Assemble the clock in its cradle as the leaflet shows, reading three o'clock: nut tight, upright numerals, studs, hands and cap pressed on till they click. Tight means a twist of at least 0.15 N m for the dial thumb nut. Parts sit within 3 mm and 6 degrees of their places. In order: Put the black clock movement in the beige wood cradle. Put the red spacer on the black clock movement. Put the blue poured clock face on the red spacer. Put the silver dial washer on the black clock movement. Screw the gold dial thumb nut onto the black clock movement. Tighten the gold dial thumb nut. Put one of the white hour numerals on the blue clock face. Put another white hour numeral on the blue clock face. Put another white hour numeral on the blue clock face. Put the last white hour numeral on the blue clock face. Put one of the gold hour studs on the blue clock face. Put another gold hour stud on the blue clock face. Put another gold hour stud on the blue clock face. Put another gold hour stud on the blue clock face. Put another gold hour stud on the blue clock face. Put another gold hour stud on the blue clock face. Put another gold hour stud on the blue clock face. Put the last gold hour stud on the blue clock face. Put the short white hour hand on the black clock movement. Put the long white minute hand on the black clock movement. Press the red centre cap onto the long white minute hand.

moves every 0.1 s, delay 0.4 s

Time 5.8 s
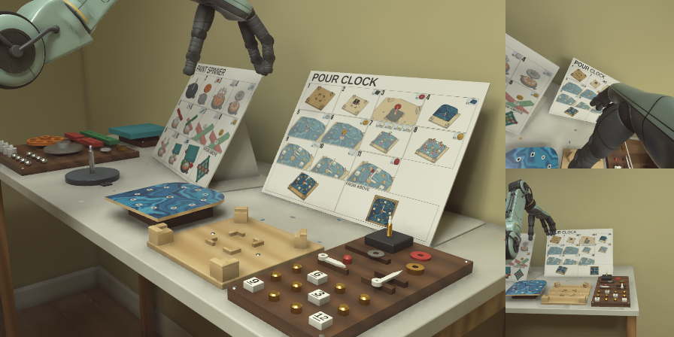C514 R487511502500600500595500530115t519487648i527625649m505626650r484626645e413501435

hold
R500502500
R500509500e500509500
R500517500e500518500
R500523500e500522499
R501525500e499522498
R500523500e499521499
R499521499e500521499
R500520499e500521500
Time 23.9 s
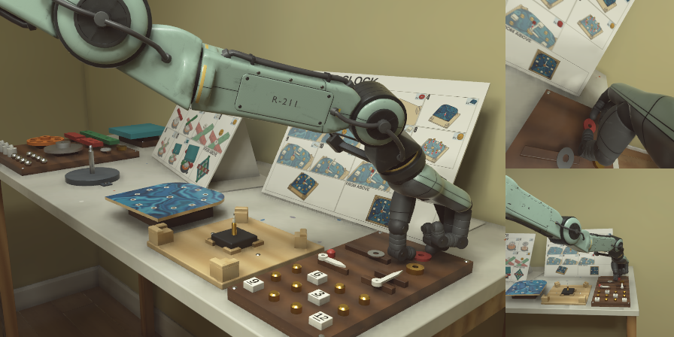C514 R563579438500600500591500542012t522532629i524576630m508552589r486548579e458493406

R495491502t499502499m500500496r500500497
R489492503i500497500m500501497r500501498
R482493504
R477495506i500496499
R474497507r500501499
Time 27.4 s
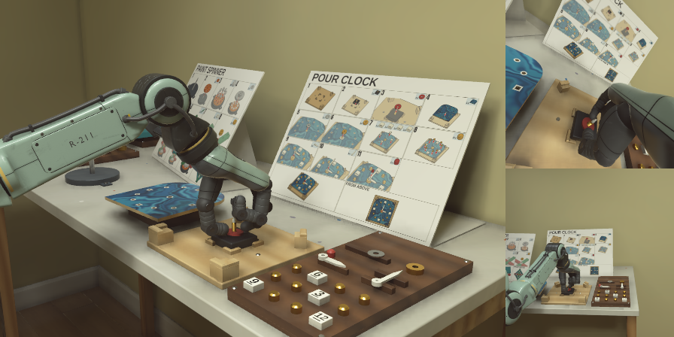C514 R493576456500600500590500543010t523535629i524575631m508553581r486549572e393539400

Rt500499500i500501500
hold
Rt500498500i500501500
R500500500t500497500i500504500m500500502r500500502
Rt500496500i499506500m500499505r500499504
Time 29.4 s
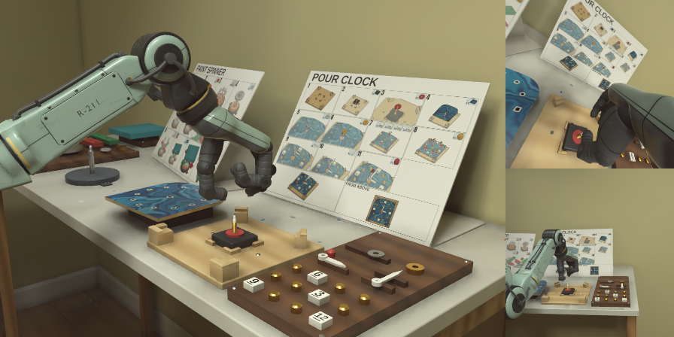C514 R493561459500600500590500543017t523530629i523582630m508552589r486548580e399537404

Rt525514503i499518508m500500513r500499505
Rt549536496i501545510m498525548r499505531
Rt554556481i504575491m497584557r495547561
Rt531567465i511567478m498622520r492610541
Rt499560462i511538478m500597486r493613505
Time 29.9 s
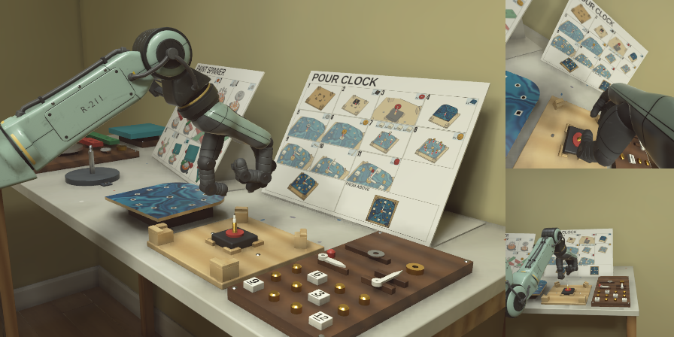C514 R493560460500600500590500543016t530534630i522587634m508552593r486548581e399537404

Rt489537473i508513487m501544477
Rt490514490i503498501m501510492
Rt499497504i499459523m500480513r500497502
Rt498482518i495402513m500420521r503449522
Rt488470527i493390464m501379480r507393501
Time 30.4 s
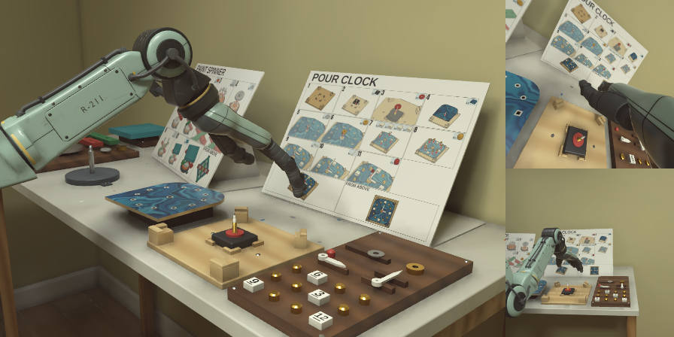C514 R493560460500600500590500543034t577619590i534669618m505675630r478665626e399537404

Rt472463526i495430436m502402438r508392452
Rt473474516i498480450m501456432r505436428
Rt482487506r502483454
Rt495495501i500500495r500499485
Rt499498500i500500498m500501496r500501493
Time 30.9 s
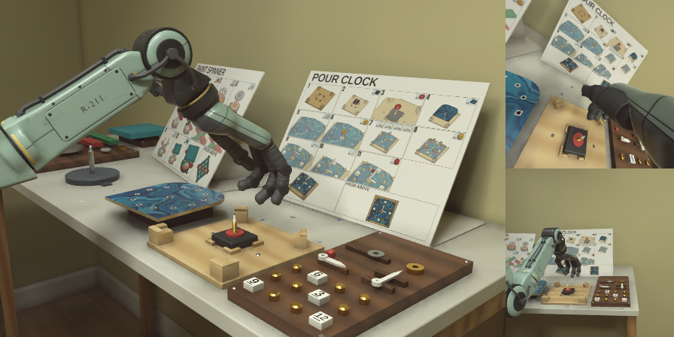C514 R493560460500600500590500543000t561593616i527550596m507554615r485560623e399537404

Rt518491507m500500509
Rt523485509m501501510
Rt515486508m501501510
Rt510491503m500502509
Rt508496500m500500508
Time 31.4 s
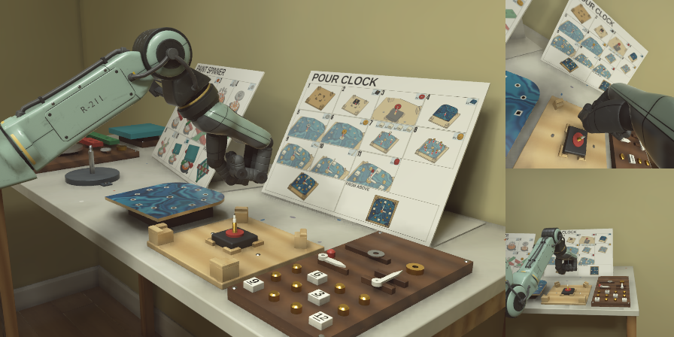C514 R493560460500600500590500543000t548577625i527550577m507548580r487545571e399537404

Rt508499499m500500506
Rt506500498m500499505
Rt506501497m500498505
Rt506501497m500498505
Rt506501497m500498505
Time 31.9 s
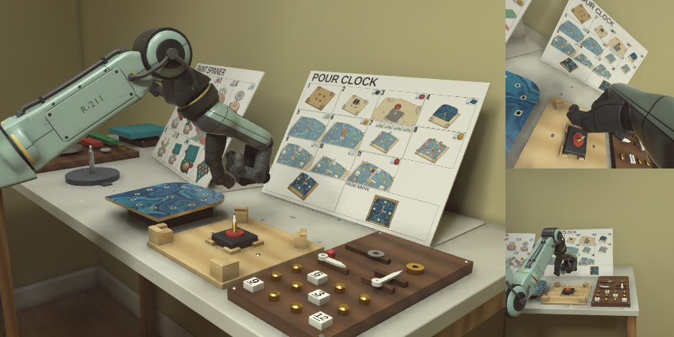C514 R493560460500600500590500543000t571562631i527550577m508548596r487545570e399537404

Rt505502497m500499505
Rt505502496m500499505
Rt505502496m500499505
R499501503t505501496m500499505
R497502511501499499500t505501496m500499505
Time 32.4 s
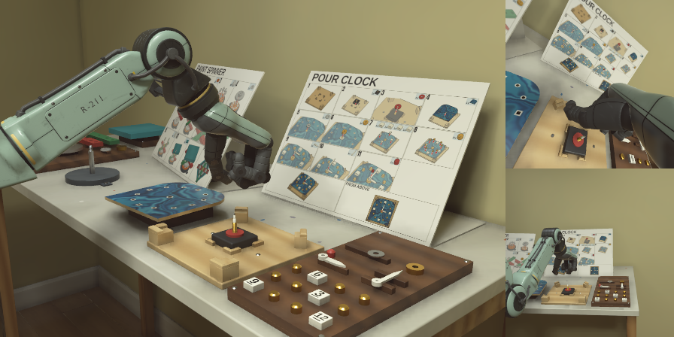C514 R493560460500600500590500543000t580564627i527550577m508546604r487545570e399537404

R494504523501497498500t505501496m500500505
R490507535502495497500t505502496m500500505
R488508544504494496500t505502496m500500505
R487509549506492495500t505502496m500500505
R487509550507491495500t504502496m500500505
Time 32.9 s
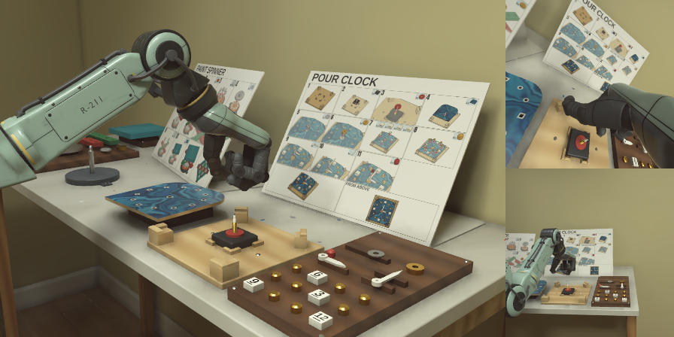C514 R492561465501600501590498544000t588566620i527550577m508544613r487545570e398537405

R486509550507491494500t504502495m499501505
R486509550507490494500t504502495m499501505
R486510550507490494500t505502494m500501505
R486510549507491494500t508504491
R487509547506493495500t509505488
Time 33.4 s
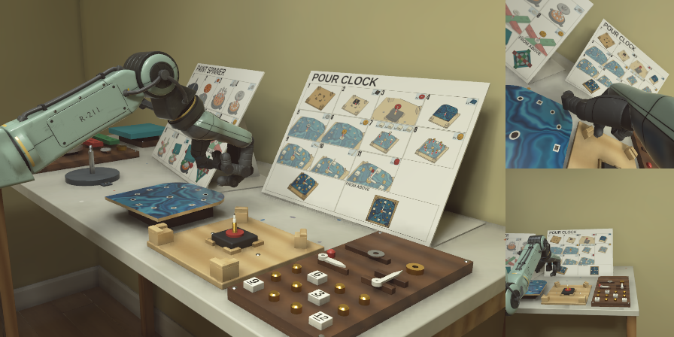C514 R485566491509599511581486556000t596570613i527550577m507545621r487545570e396537410

R489507542505494496500t508507487
R492506531504496498500t505506489
R495504518502498499500
R498501507t501501497
R499500501t500500499
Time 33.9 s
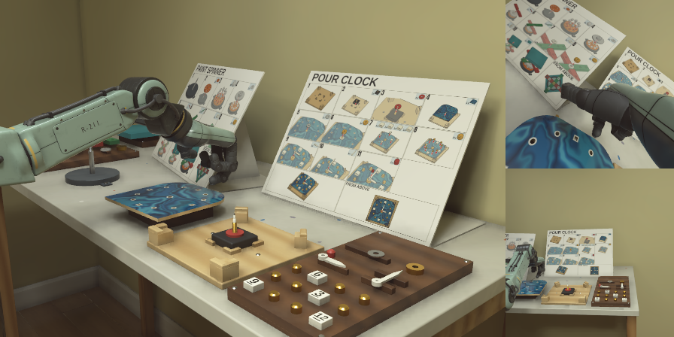C514 R479571518516596522570473566000t608576598i527550577m507546626r487545570e396535417

R500500500
hold
R501504500t499500499
R501512500
R500518499
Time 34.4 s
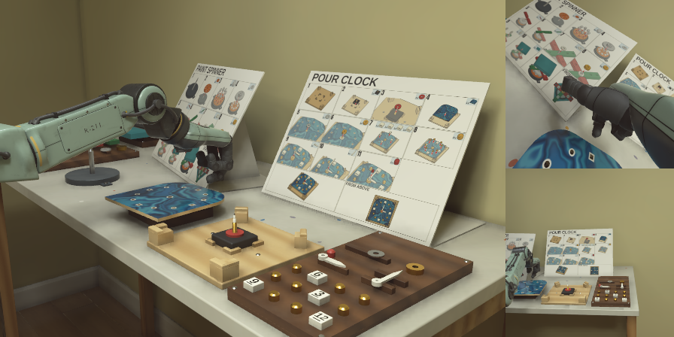C514 R477572523517596524569471567000t610579592i527550577m507546626r487545570e397534419

R498520496t499501500
R495517493t499501500
R491509491
R490501490
R491500491
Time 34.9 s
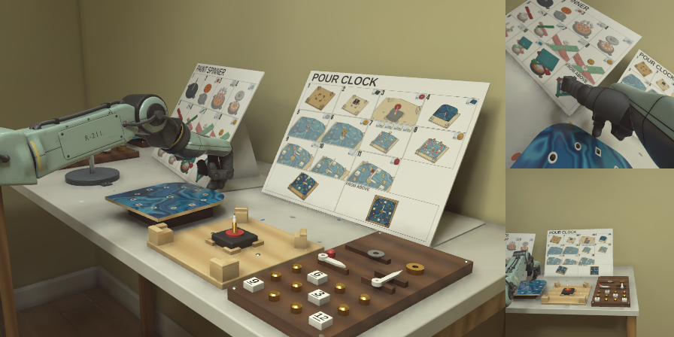C514 R477579522517596524569471567000t609579591i527550577m507546626r487545570e396535418

R494500494
hold
hold
R500500500
hold
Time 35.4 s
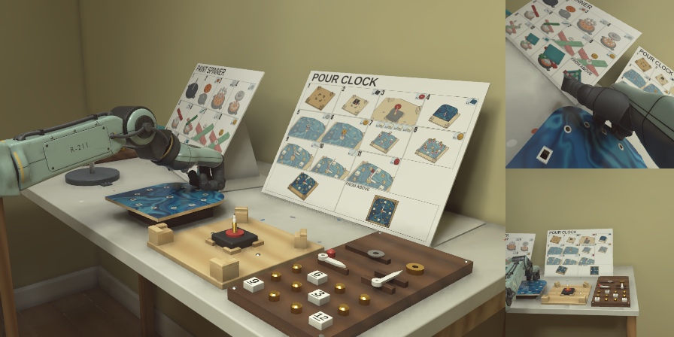C514 R473581518517596524569471567000t608580591i527550577m507546626r487545570e392537414

Rm500495491
hold
Rm500496492
Rm500497493
Rm500497492
Rm500497492
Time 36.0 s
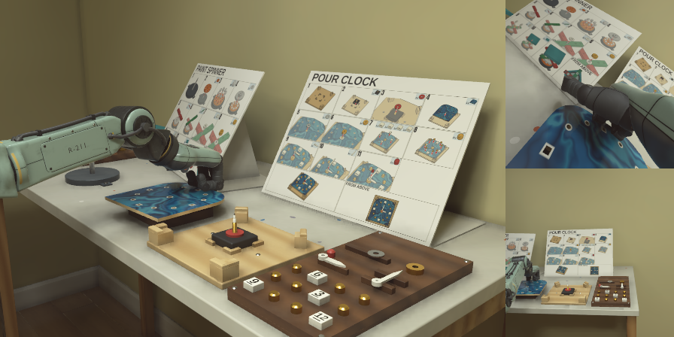C514 R473581518517596524569471567000t608580591i527550577m507542619r487545570e392537413

Rm500498493r500500501
Rm500498493
Rm500499493
hold
hold
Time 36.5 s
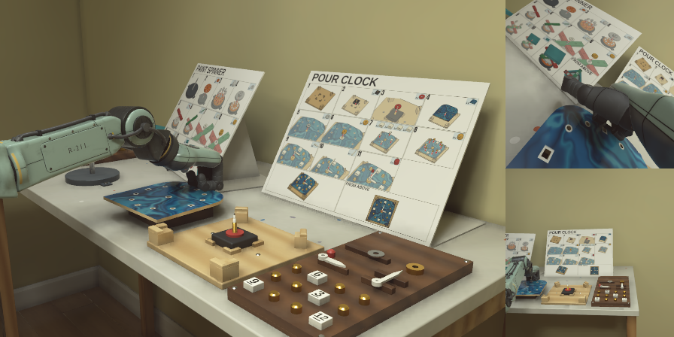C514 R473581518517596524569471567000t608580591i527550576m507540614r487545570e392537413

hold
R500496500m501499493
R500492500m501498493
R501489498
R505488494500500500500m501498492
R512490485m500498492
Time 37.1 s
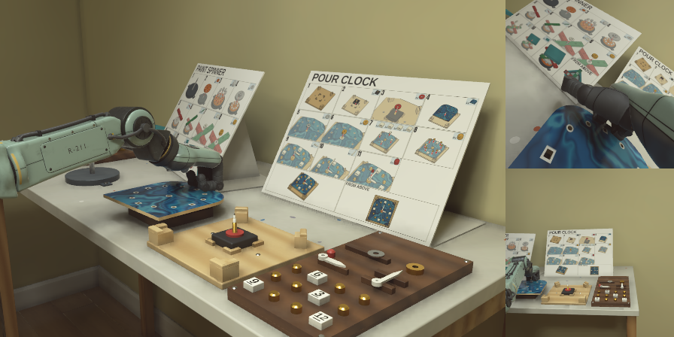C514 R473581518517596524569471567000t608580591i527550576m507541614r487545570e392537413

R520492475500501500500
R526492468500502499500m499497492
R530491464500502499500
R531492462500502499500m499497491
R531493462500503499500m500497492
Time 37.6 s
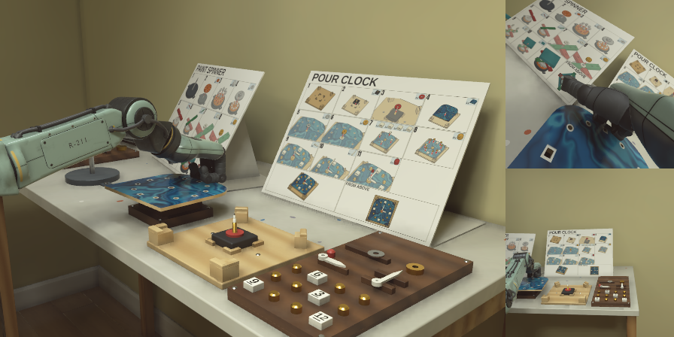C514 R476576513517595525569470566000t608580591i527551575m507541613r487545570e392537411

R530495462500503499500m501498492
R530496463500502499500m502498492
R529497464499502499500m502499493
R527497467499502499500m502499493
R520498476m501499493
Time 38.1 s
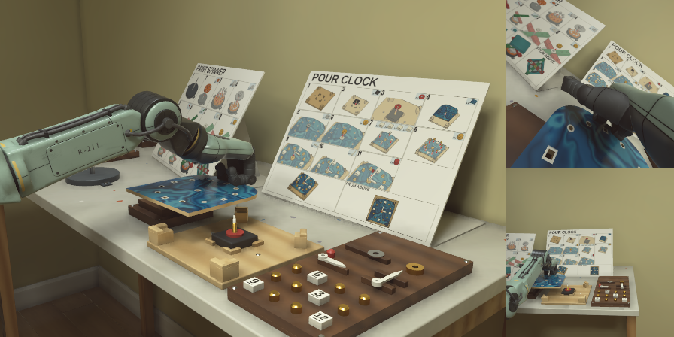C514 R493572493520595525571468563000t608580591i527550575m507540613r487545570e395538405

R513500484500501500500m500499493
R506500492m498498493
Rm497498492
R500499500m497498492
hold
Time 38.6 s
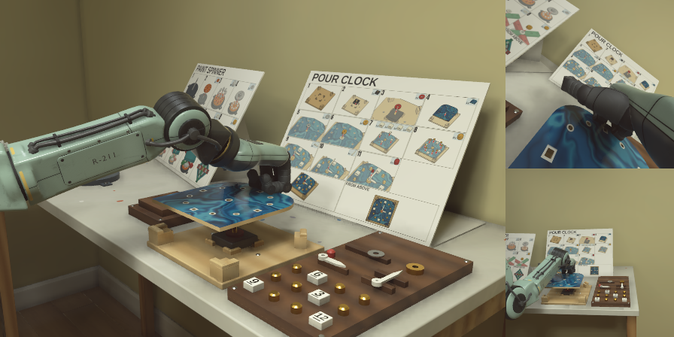C514 R507570476523594525572467561000t608580591i527551575m508541613r487545570e399537402

Ri500500502m501498492
Rm503497492
R501503500499502500500
R502510500499505499500m503497491
R502515500500505499500m503497492
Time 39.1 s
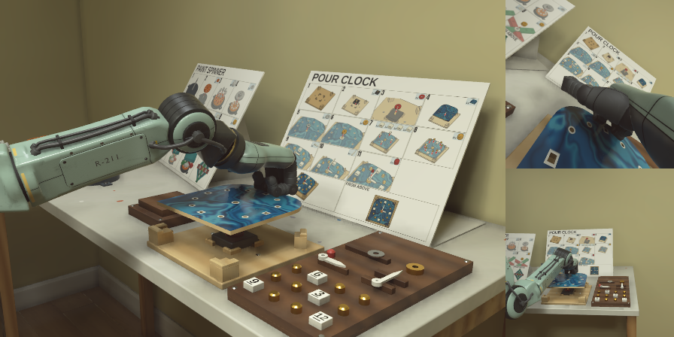C514 R508570475523594525572466561000t608580591i527550575m505541613r487545571e399537402

R501518500500503500500
R500516500m500497492
R499511500m498497492
R499507500m497498493
Rm497499494
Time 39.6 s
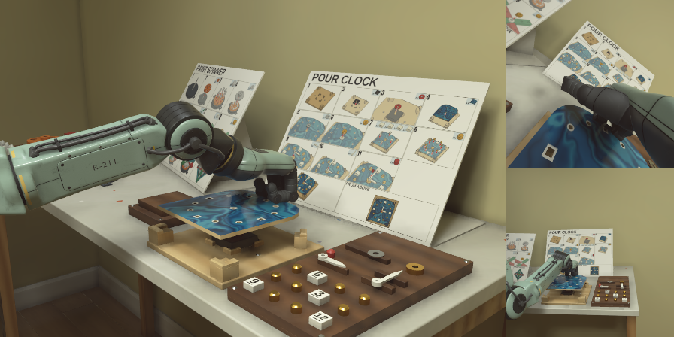C514 R509575475525594523575466557000t608580591i527551575m509541613r487545570e398538402

Rm498500494
Rm499501495
Rm501501496
R500498500m503502496
R500494500
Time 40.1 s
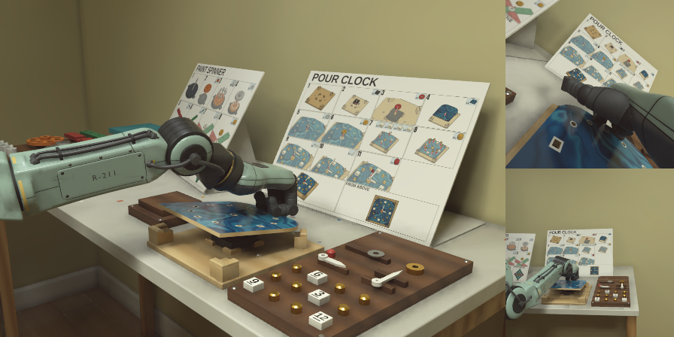C514 R509580475525594523575467557000t608580591i527551575m506540612r487546569e398538402

R501491499m503502496
R501492499m502500494r500499501
R501494499m500498492
Rm498496490
Rm498494488
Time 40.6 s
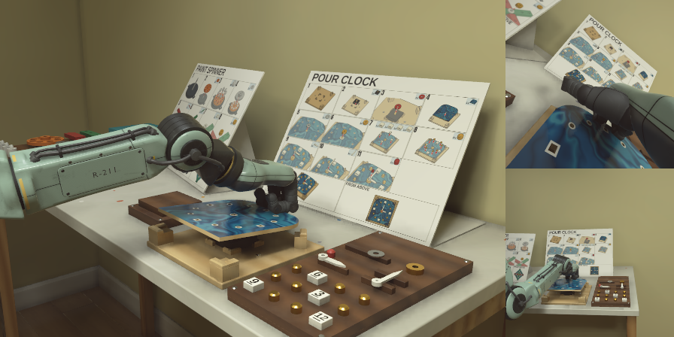C514 R509577475525594522575467557000t608580591i527551576m508543613r487546570e398538402

Rm497494488
Rm497494488
hold
Rm501496489
Rm503497491
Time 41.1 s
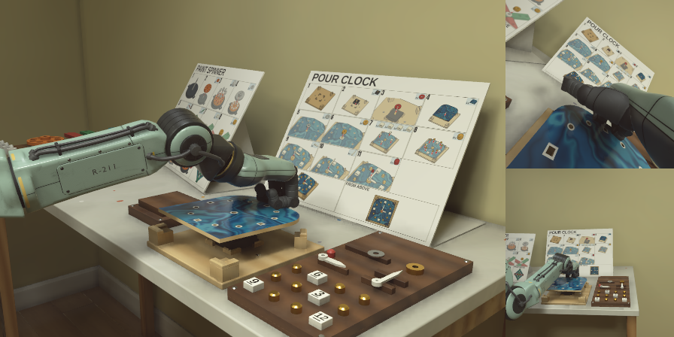C514 R509576474525594523575466556000t608580591i527551575m507541612r487545569e398538402

R500499500500500500500m503499493
R500499500501499499500m503500494
R500499500501498499500m503502496
R500499500501498499500m502502496
R500499501501498499500m500502496
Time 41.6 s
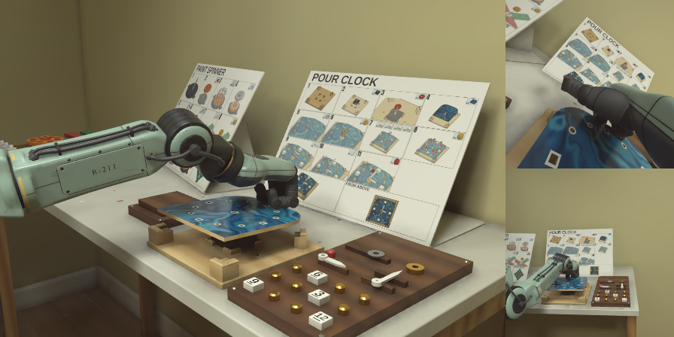C514 R509576475525594523575466556000t608580591i527551575m507539611r487545569e398538402

R500499501501498499500m498500494
Rm498499493
Rm498497491
Rm497496490
Rm497494489
